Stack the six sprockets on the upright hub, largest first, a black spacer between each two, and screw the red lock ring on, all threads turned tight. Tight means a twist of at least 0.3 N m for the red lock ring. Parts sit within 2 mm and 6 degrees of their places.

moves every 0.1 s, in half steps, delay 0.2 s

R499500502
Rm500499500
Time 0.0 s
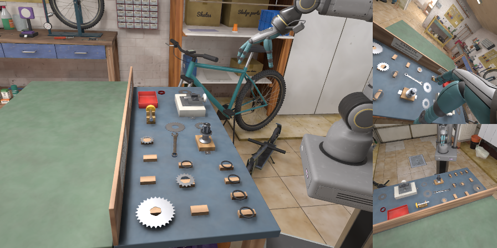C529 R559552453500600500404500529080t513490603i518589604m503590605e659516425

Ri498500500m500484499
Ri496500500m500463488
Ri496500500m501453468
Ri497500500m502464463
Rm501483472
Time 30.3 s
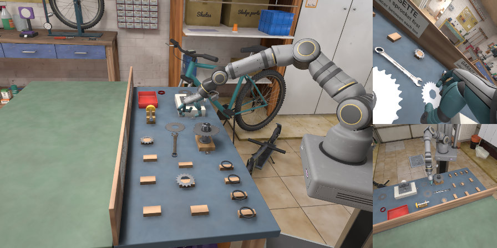C529 R508626493500600499401500514026t513512591i513566592m506536562e606552476

R476570532
R487544517
R496524507
hold
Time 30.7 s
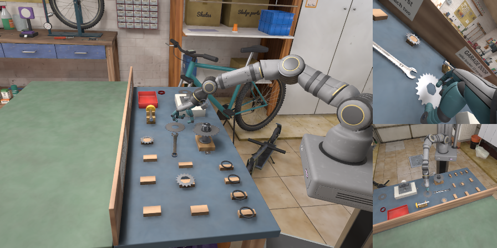C529 R503638499500600500402500517026t513512591i513566592m506536562e600564477

hold
R500500500
hold
R500500500t500502500i500498500
R500508500500502500500t500503499i500497499
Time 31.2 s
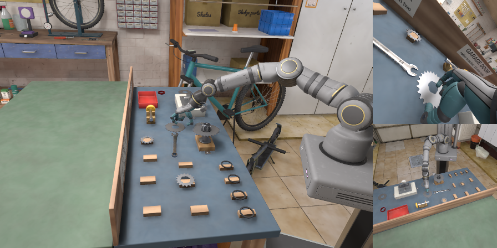C529 R503639500500600500402500517026t513512591i513566592m506536562e599565477

R500516500t500502500i500499500
R500522500t500502499i500497499
R500522500t500500501i500501500
R500520500
R500516500t500499500
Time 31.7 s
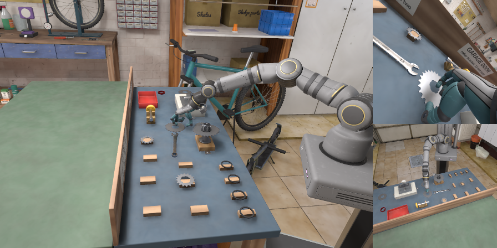C529 R503642500500600500402500518022t513515590i514563591m506536562e599566476

hold
hold
hold
Rt500502500i500498500
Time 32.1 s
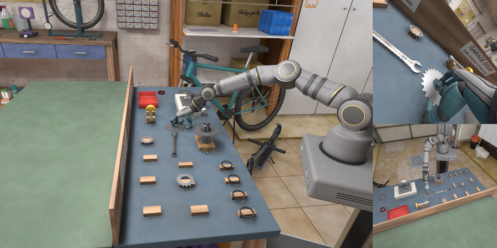C529 R502644500500600500402500518023t513514590i513564591m506536562e598568476

R502502501t501508500i501492500
Rt501511500i501489500
Ri501489501
Rt500503501i500498501
Rt500500498i501496498m500500499
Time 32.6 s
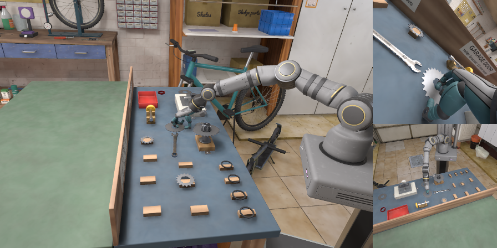C529 R503644500500600500402500518014t514521591i514558592m506536562e598567476

Rt500505496i501492495m500500497
R500504500t501509495i502488494
Ri502490495m500500497
Rt501513496i502486495m500500497
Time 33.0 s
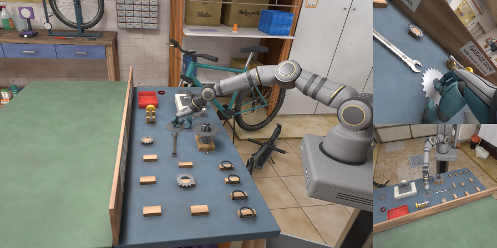C529 R503644500500600500402500518014t514520590i514557591m506536560e598568476

hold
Rm500500497
Rt501513495
hold
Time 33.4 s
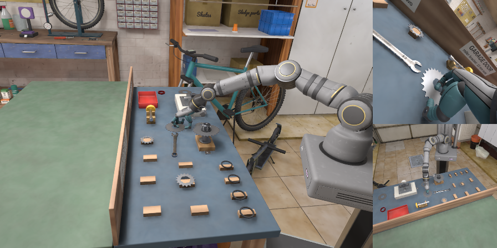C529 R503644500500600500402500518014t514520591i514557592m506536557e598568476

Ri503487493m500500498
R500500500
R500490500
R501474498m500501499
R503454497t501511495i501488494m500501499
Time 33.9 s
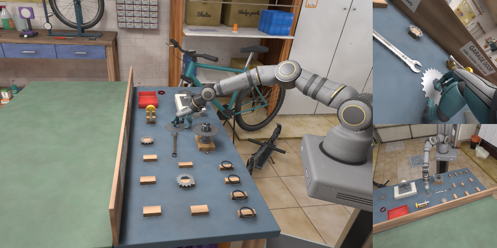C529 R503644500500600500402500518014t514520591i515557592m506537554e598567476

R509436490t500507497i500492497m500501499
R521418477t500505497i500493497
R537406459t500507497i501492496
R553400441t500508497i502490496e557388484
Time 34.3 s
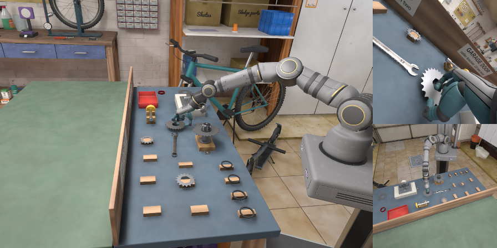C529 R503638499500600500402500518014t514520591i514557592m506538553e600561476

R567404428500502500500t500509497i502489495
R577412419t500510496i502488494
R583422410t501512495i502487493
R587434403498502499500i503486493
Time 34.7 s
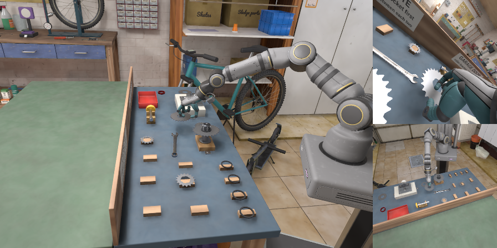C529 R511623491499600501402499519014t514520591i514557592m506538553e610543472

R592450400
R589474404499502498500
R583498412
R561520435
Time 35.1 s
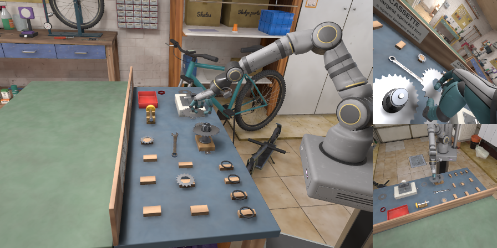C529 R524613476499600500402499520014t514520591i515557592m506538553e620527461

R537532459
R518528480
hold
hold
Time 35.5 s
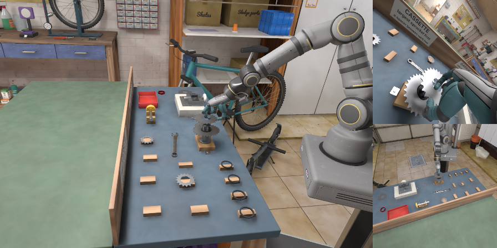C529 R534615466500600501402500520014t514520591i515557592m506538553e622522454

hold
hold
R499508502502504501500
R499512502503506503500
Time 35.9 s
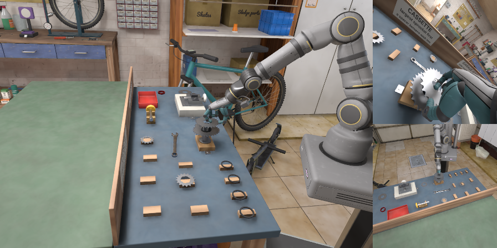C529 R534617466500600500402500520014t514520591i515557592m506538553e622522454

R499514502505506504500
R500512500
hold
hold
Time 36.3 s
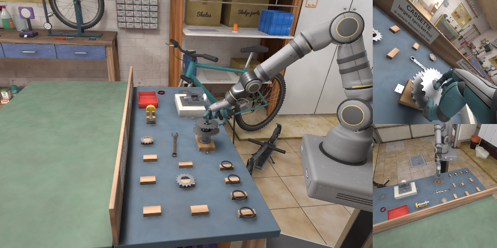C529 R534619466499600502403498523014t514520591i515557592m506538553e620522450

R499500502
hold
hold
Rt501506498i501492497
R500500500t500499500i500499500
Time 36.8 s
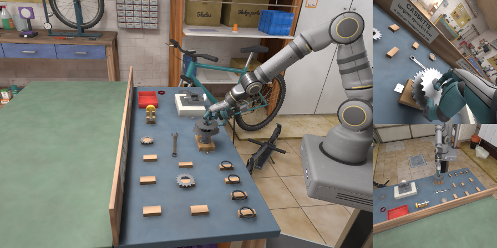C529 R534619466499600503403498523014t514520591i515557592m506538553e619522449

Ri500501500
Rt500498500i500502500
Rt499496500i499506500m500499502
Rt497491500i498510499m500499506
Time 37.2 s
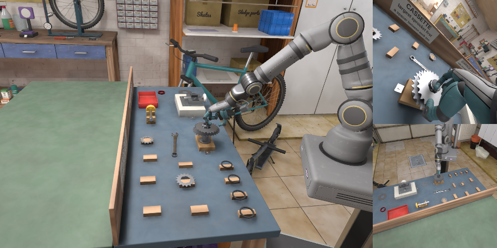C529 R534619466499600503403498523015t514519591i515557592m506538553e619522449

Ri497511499m500498506
Rt499495500i498511499m500499506
Ri498510499m500500504
Rm500501503
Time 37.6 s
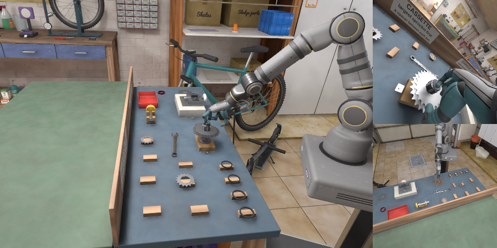C529 R534619466499600503403498523026t512511591i514564591m506536559e619522449

Ri498510500
Ri498510501
Ri498510501
R493496504i498511501
R493494504i498511502
R493490504i498512502
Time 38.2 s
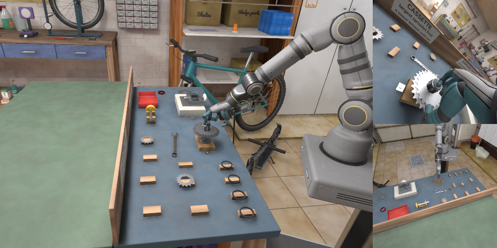C529 R535619465499600503403498523028t512511591i513566590m506537562e619522449

R497486503i498507501
R499472502i499501500
R502456501i501494500
R502448501i501492500
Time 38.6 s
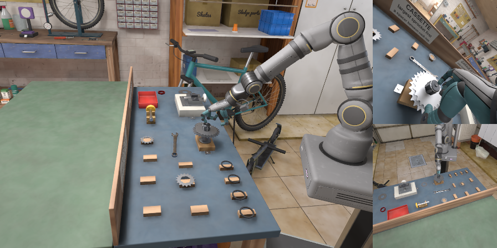C529 R534618466498600503403498523033t512511591i512577592m506537562e620521450

R500454500i501493500
hold
hold
R499494502
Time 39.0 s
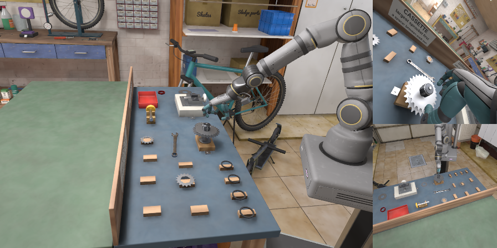C529 R534611466498600503403498523029t512511591i513569592m506537562e625520450

hold
hold
hold
B501498500
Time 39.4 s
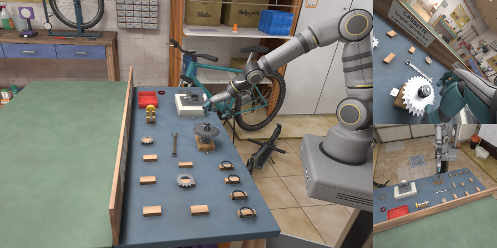C529 R534610466499600503403498523029t512511591i513568592m506537562e625520450

B505490500
B510479500
B516468501
B521458501
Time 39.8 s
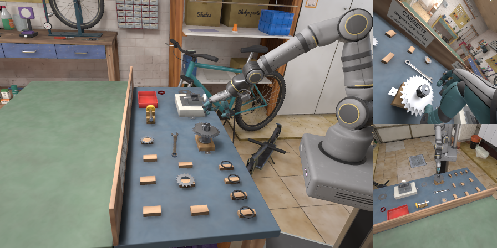C529 R533609469498600503403498523029t512511591i513568592m506537562e625520454

B525450501
B527445500
B529441501
B530439501
